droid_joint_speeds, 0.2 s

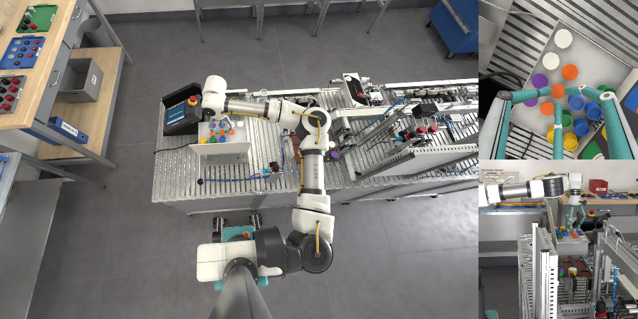R joints 103 16 -93 92 98 -89 -103, 605 43 124, 0 0 -100, -100 1 0, 28, tips 0 -21 200, 17 10 200, -18 10 200. Torso joints 291. Camera 108 -8 978, 36 -3 -93, -8 -100 0

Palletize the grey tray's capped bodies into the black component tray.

[-0.09, -0.01, -0.04, 0.01, -0.09, 0.06, 0.01, 0.84, 0.000, 0.000, 0.000, 0.000, 0.000, 0.000, 0.000, 0.000, 0.000, 0.000]
